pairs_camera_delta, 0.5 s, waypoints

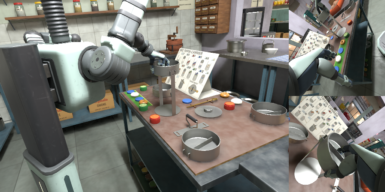R 77 -136 944, 17 87 45, 91 -32 27, 66, tips 12 2 104, 19 80 105, 5 80 105, -8 36 47. L -282 -144 1204, 10 92 37, -96 -1 28, 81, tips 13 10 103, 18 -89 104, 3 -89 105, -11 -90 102. Base. Camera 1268, -9 -92 -37

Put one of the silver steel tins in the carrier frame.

R: position x=+18 y=+177 z=+74 rotation rx=-1.8 ry=+0.6 rz=-0.4 grip=-15 thumb thumb_x=+5 thumb_y=+52 thumb_z=-16 index index_x=-2 index_y=-28 index_z=-2 middle middle_x=+0 middle_y=-25 middle_z=-4 ring ring_x=+0 ring_y=+0 ring_z=+0 | L: position x=+0 y=+0 z=+0 rotation rx=+0.0 ry=+0.0 rz=+0.1 | base forward=+0 left=+0 turn_left=+0.0
